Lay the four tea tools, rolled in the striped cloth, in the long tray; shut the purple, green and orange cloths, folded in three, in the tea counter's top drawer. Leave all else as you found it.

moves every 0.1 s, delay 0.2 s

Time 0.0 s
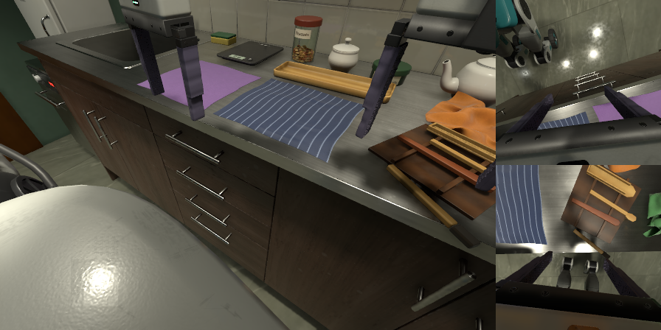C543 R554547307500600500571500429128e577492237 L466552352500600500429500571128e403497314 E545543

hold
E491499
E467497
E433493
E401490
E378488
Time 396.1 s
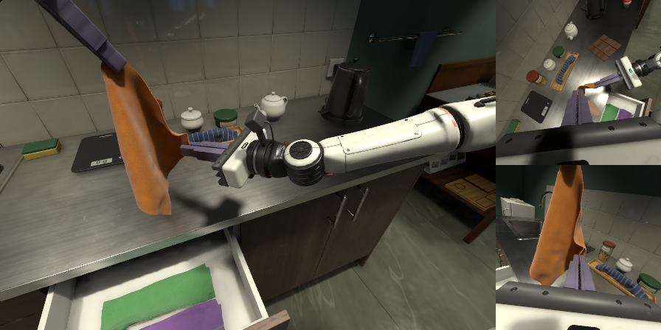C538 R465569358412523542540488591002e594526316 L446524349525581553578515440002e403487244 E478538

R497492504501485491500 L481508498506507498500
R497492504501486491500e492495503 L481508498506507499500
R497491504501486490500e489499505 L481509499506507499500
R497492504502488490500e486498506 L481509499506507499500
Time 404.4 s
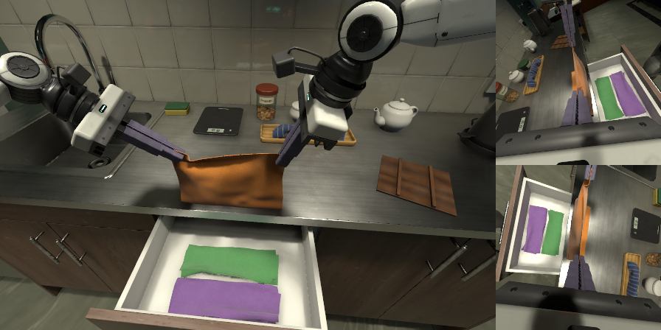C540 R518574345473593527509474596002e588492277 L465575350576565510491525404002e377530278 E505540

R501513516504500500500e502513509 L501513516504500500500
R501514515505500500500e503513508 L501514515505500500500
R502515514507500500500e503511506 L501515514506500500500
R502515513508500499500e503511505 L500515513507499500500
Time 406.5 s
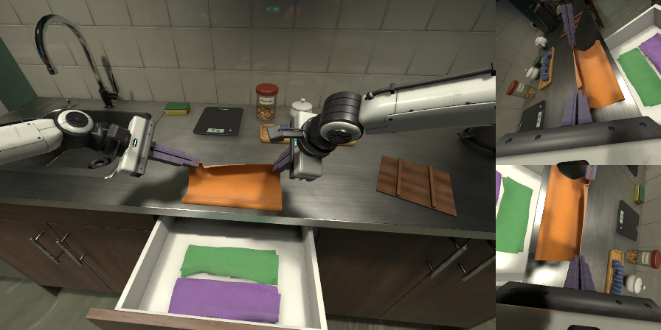C540 R520595363476581553507447584002e591510286 L467595368577557529493553415002e381541283 E505540

R500505490506500499500e511511499 L499504490506500499500
R499506488507500499500e511512499 L499506487507500499500
R498506488506500500500e506509500 L498507487506500499500
R499506489505500500500 L498507488505501500500
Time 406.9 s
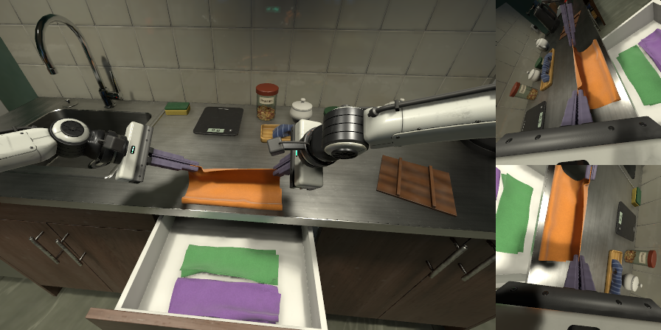C540 R519597360477577559507441580002e594513286 L466597365577554533493559420002e377542278 E505540

R499508489505500499500 L499507488504501500500
R499509488505500499500 L500508487504500500500
R499508488504500500500 L499508487504500499500
R499508489503500500500 L499508487504500499500
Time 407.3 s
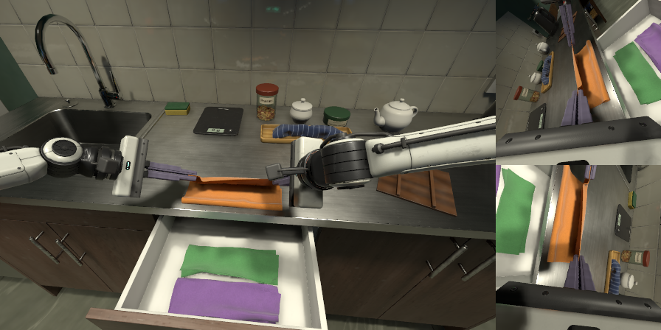C540 R519600355477572565506434575002e596517286 L466600359578551537493565424002e374544273 E505540

R499509489502500500500 L499508488503500500500
R499509490502500500500 L499508488502500500500
R499508491 L499507489
R499506492501500500500 L499506492501500500500
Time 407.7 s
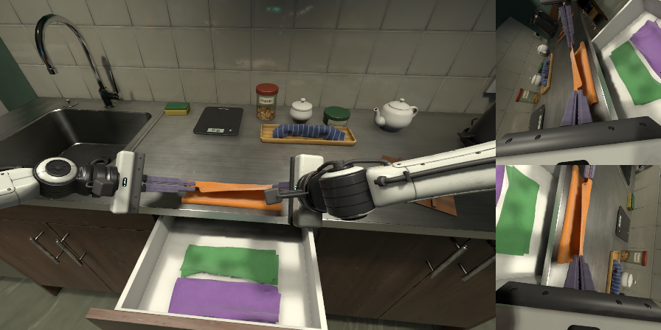C540 R518603350477569568507431572002e598522286 L465604353578549539493569428002e371546269 E505540

R500504495 L499504494
R500503497 L499502497
L500501499
L500501499
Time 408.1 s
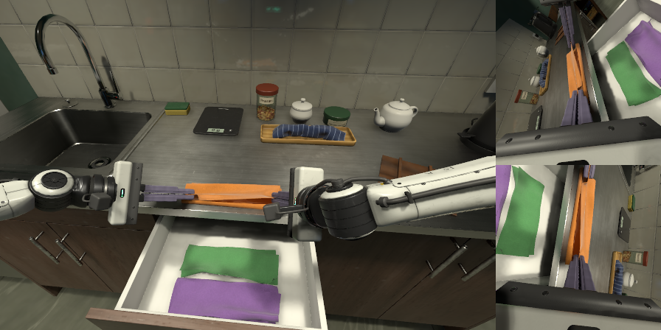C540 R518606347477568569507430571002e598524287 L465606350578548540493570429002e370547267 E505540

hold
hold
hold
R500500500501500500512 L500500500500500500512
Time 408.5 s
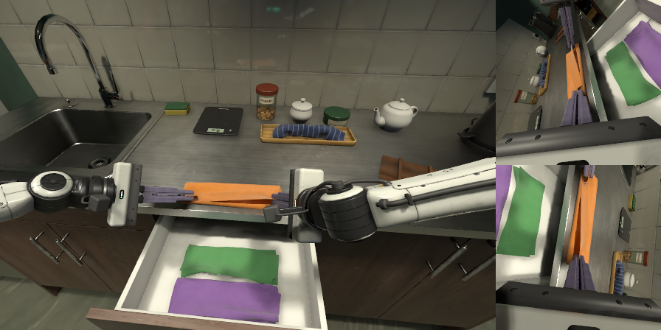C540 R518606347477568569507430571002e598524287 L465606350578548540493570429002e370547267 E505540

hold
hold
hold
hold
hold
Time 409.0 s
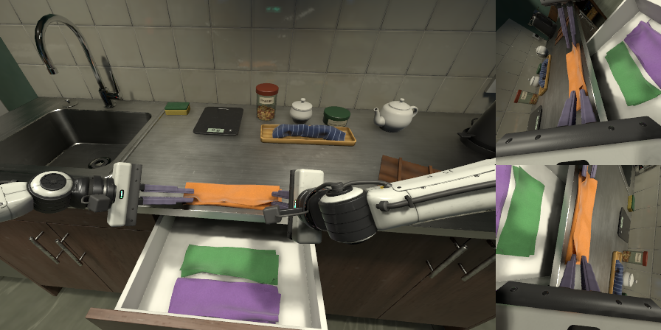C540 R518606347477568570507429571014e598524287 L465606350578548540493570429014e370547267 E505540

hold
R501499499 L499500500
R501498498 L498498499
R502495496 L495496497
R502493494 L493495496
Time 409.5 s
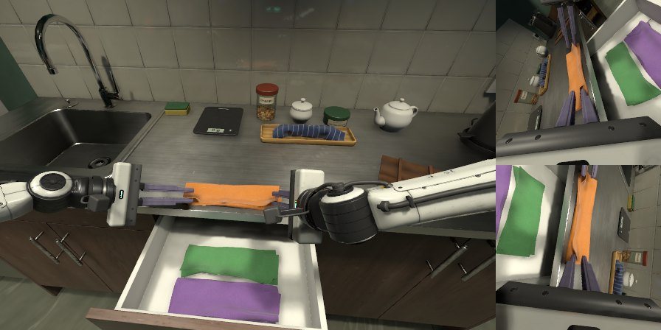C540 R518606346477568570507429571014e599524286 L464606350578548540493570429014e370547266 E505540

R502491492 L490493495
R502491491 L489492495
R503491491 L490492495
R503492493e502490496 L492494495
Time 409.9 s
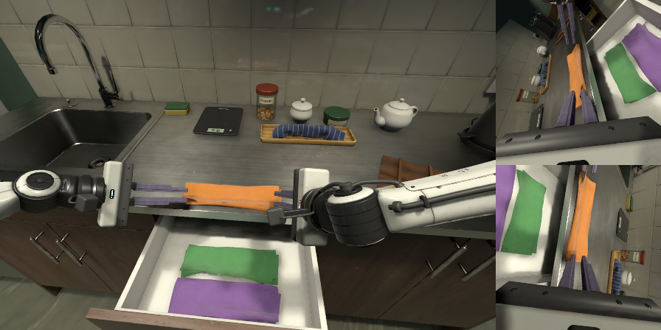C540 R519602343477568570507429571014e601522285 L460603348578548540493570429014e368545262 E505540

R501495495e500492498 L494496497
R500497497e500496499 L496497499
Re501498499
hold
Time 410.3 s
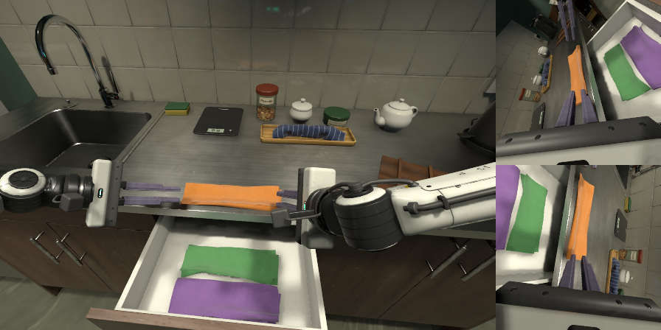C540 R520600341477568570507429570014e601519283 L458601346578548540493570429014e367544259 E505540

hold
R500500500
R500500500500500500511 L500500499501500500511
R500500500499500499500 L500500500501501501500
L500500500501501502500
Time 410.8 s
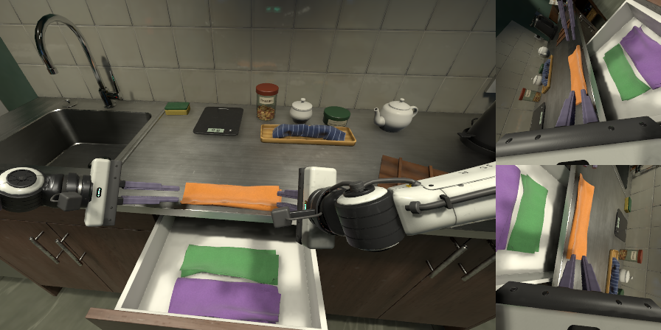C540 R520599340477568570507429571014e601519283 L458601346578548540493570429014e367544259 E505540

R500499501499500500500 L501500501503502504500
R500499501498501500500 L501500501505504506500
R499499502496501499500 L502500501506506508500
R498500502496501499500 L502500502508507510500
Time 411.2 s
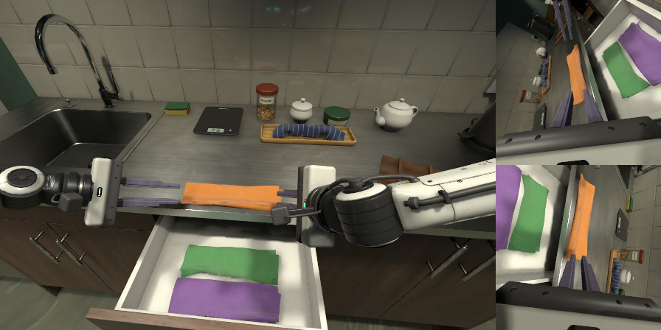C540 R520599341478569568506431572017e601518283 L458601346577551540487573433025e367544260 E505540

R499500502495501499500 L502499502509508511500
R499499502495501499500 L502499502509508512500
R499498503495501499500 L502500502510508513500
R499499502495501499500 L503500502510508513500
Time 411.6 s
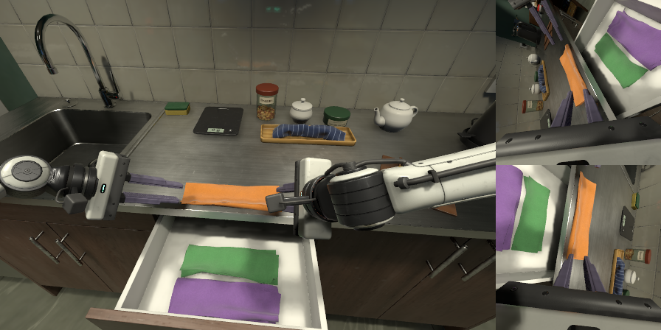C540 R520599342480575564506436577025e598514284 L459600347572558538467577445025e368542262 E505540

R498500502495501499500 L503500502510509513500e503492509
R498500503495502499500 L502499502510509513500
R499500503495501499500 L502499502509509512500
R499500502495501499500 L502501502508510512500
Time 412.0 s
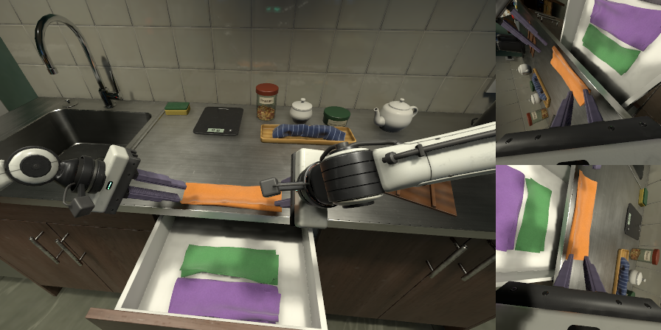C540 R519599343483580558507442581025e595512285 L460600348565565539446576464025e369540265 E505540

R499500502495501499500 L503500503507511512500
R498500502495501499500 L503500503506512512500
R499500503495501499500 L502500502506513512500
R499500503494501499500 L502499502506513512500
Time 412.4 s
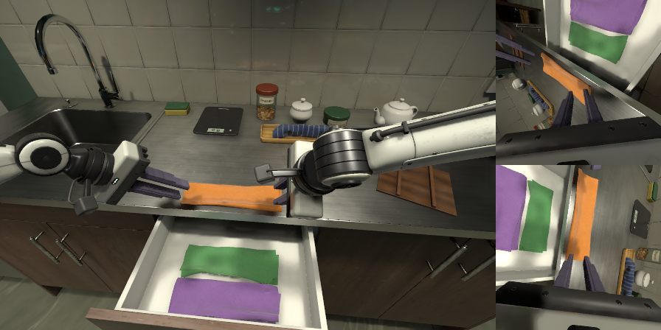C540 R518599344485584552508449585025e593510285 L461600349559572536428567482025e371538270 E505540

R498501502494501499500 L502500502505512512500
R498501502495501499500 L503500502505512512500
R499501503495501499500 L503500502506513511500
R499501502495500499500 L503500502506513511500
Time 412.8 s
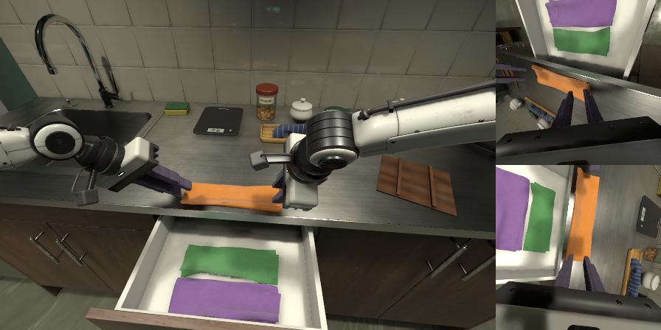C540 R518599345487589544508457590025e590510287 L462600350551580531415552506025e375537276 E505540

R498502502495500499500 L503501502505513511500
R499502503495501499500e492500503 L503501503505513511500
R499502503495501499500 L503501502504514511500
R498501503495501498500 L502501502503515510500e512491513
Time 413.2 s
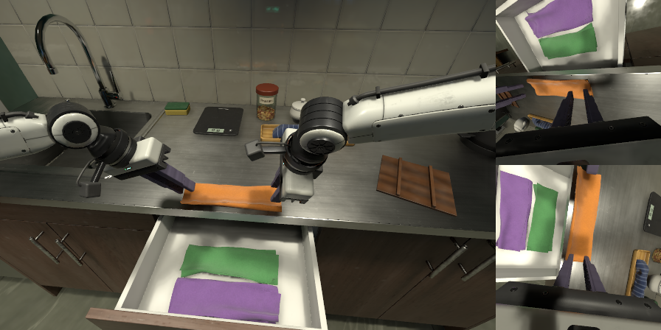C540 R517600346488592538508463593025e587511288 L463600351544585529411538525025e379535281 E505540

R498501502495501498500 L503501502502515509500
R499502502496500499500 L503501502502515509500
R499502502496500499500 L503501502502516509500
R499502502495501498500 L503501502502516509500
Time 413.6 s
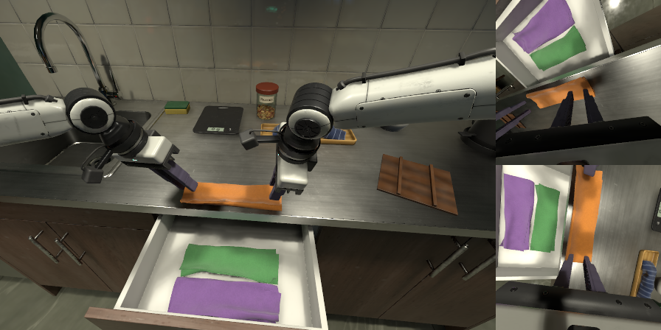C540 R517600347491595531509470595025e584512290 L464600352537590523415524546025e384531286 E505540

R498502503495501498500 L503502502502515509500
R498502503496501499500 L502502502502515509500
R499502502496501499500 L502502502503515510500
R499503502496500498500 L503502502503515509500
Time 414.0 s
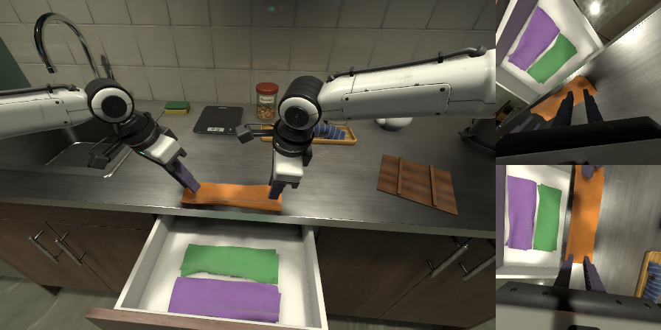C540 R516601348493597523509477597025e580514292 L466601353528594517428509568025e390530291 E505540

R498503502496500498500 L503503502501516508500
R498503503495500499500 L503503502500517508500
R498503503495500499500 L503503502499517507500
R499504502496500499500 L503504502498516506500
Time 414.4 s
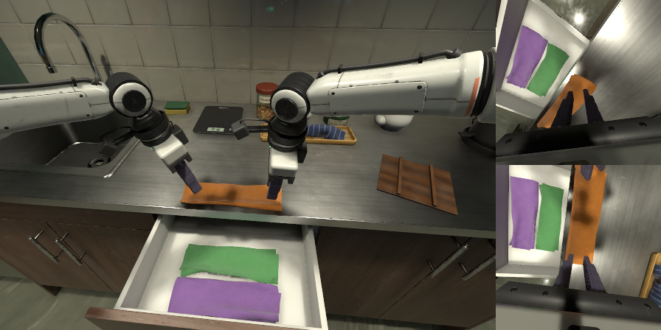C540 R515602349495598517509483598025e576516294 L467602354521597514444500583025e396529296 E505540

R499504502496501498500 L502504502498516506500e516497510
R498504502496501499500 L502504502499517506500
R498504503496500499500 L502504502499517506500
R498504503496500499500 L502505502498517506500
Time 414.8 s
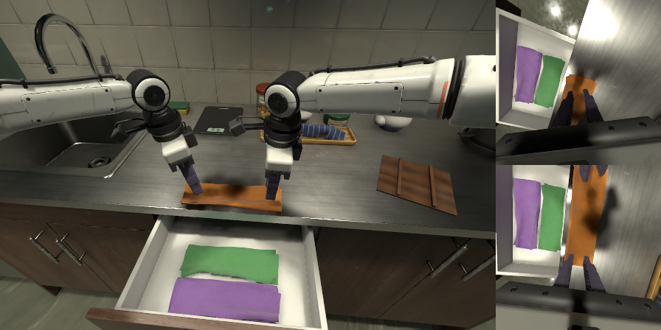C540 R514604350497599510509490599025e572520295 L468605354514599507467499594025e402530300 E505540

R498504502496500499500 L502503502498517507500
R499504502496500499500 L502504502499517507500
R499504502496500498500 L502504501499517506500
R498504502496500498500 L501505501499515506500
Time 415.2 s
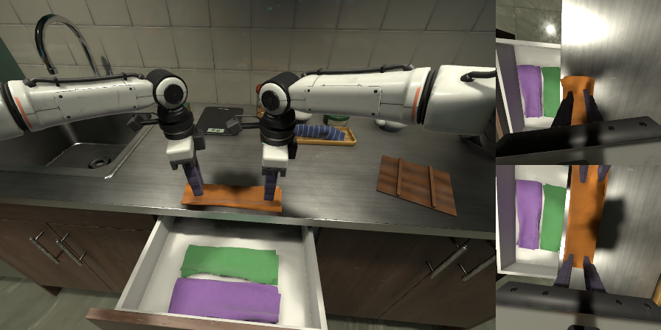C540 R514606351499600504509496600025e567523297 L469606355506600501493499600025e410530304 E505540

R498506501497500499500 L501506501499510504500
R499508501 L501507501499505502500
R500507501 L500507501
R500506500 L501506500
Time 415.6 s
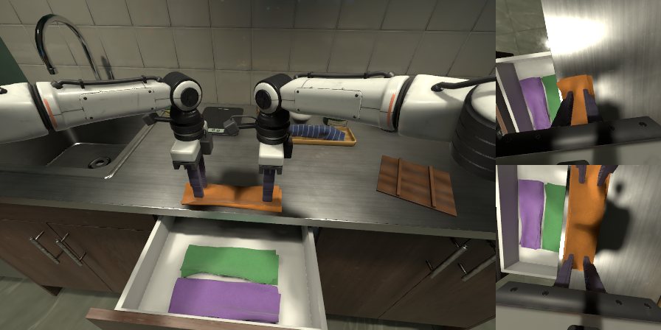C540 R513609352501600499509501600025e562527298 L469609356500600499509501600025e415531306 E505540

R500504500 L500504500e501497500
R500502500 L500502500e501496500
R500501500 Le500500500
hold
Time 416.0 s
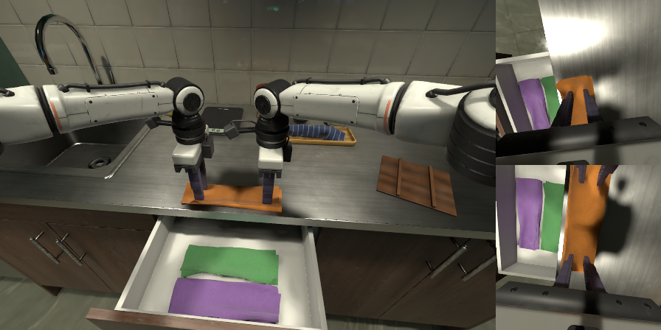C540 R513610352501600499509500600025e562528298 L469611356499600499509501600025e415531306 E505540

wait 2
L500501500
hold
R500501500 L500502500
L500502500
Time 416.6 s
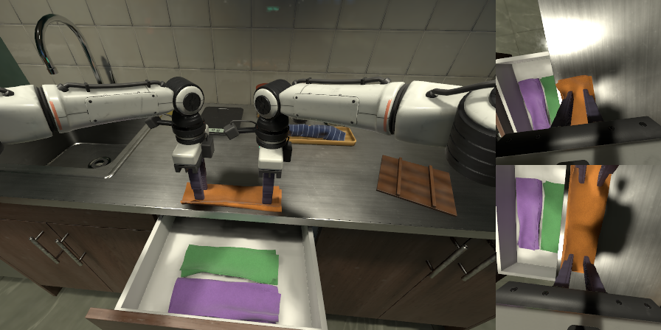C540 R513610352501600500509500600025e563528298 L469611356500600499509501600025e415531306 E505540

L500503500
R500501500
L500502500
L500502500500500500500
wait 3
R500501500 L500502499
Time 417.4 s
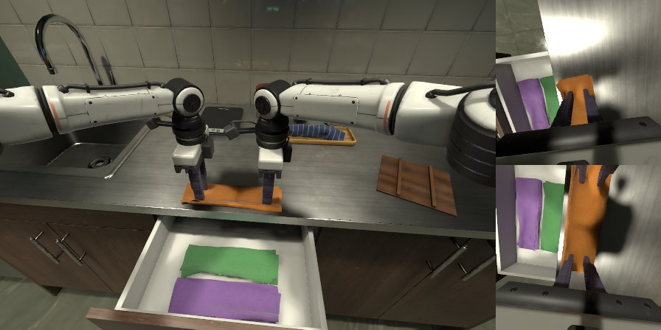C540 R513611352501600500509500600025e563528298 L469611356500600500509501600025e415532306 E505540

R500501499 L500501498
R500501497 L500501497
R500500496 L499502495
R500500495 L499502493
R499501493 L499501492
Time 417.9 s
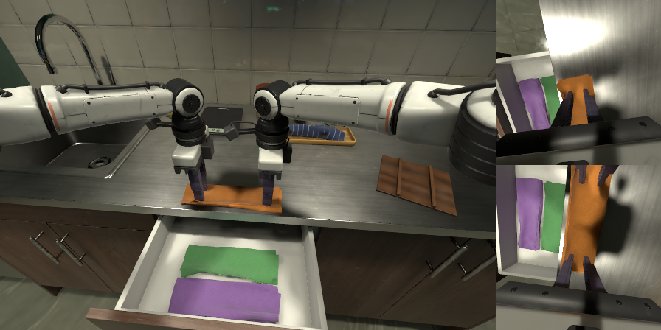C540 R513611351501600500509500600025e563527298 L469611355500600500509500600025e414531306 E505540

R499500493 L499502492
R499500493 L499502492
R499501493 L499501491
R499500493 L499502491
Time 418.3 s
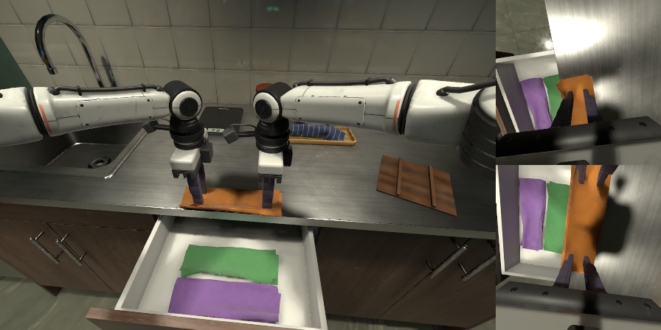C540 R513611347501600500509500600025e565526298 L469611352500600500509500600025e412531305 E505540

R500500493 L498502492
R500501495 L498501493
R499501496 L499501494
R499500497 L499502495
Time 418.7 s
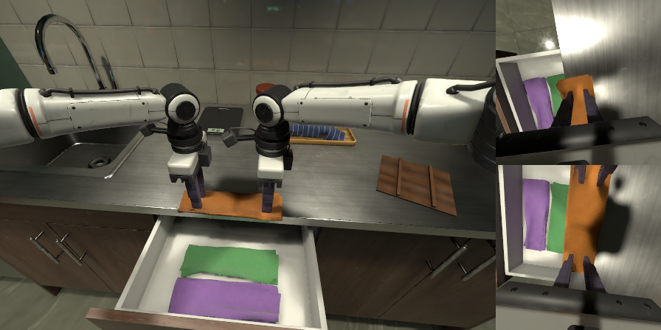C540 R512611345501600500509500600025e567525297 L469611348500600500509500600025e410531304 E505540

R500500498
L500501498
hold
hold
